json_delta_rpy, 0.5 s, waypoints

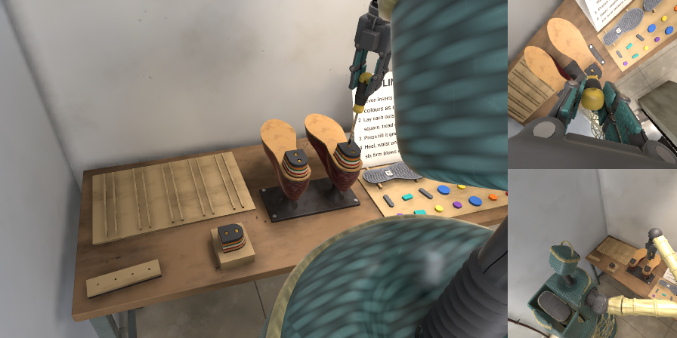R 594 -362 401, 0 0 -100, -90 -43 0, 30. Base. Camera 2 204 822, 66 -32 -67, -41 -91 3

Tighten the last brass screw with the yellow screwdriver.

{"arm": {"position": {"x": -0.8, "y": -1.8, "z": 0.0}, "rotation": {"roll": 0.5, "pitch": 0.2, "yaw": 58.7}, "grip": 0.00}, "base": {"forward": 0.7, "left": 0.1, "turn_left": 0.0}}
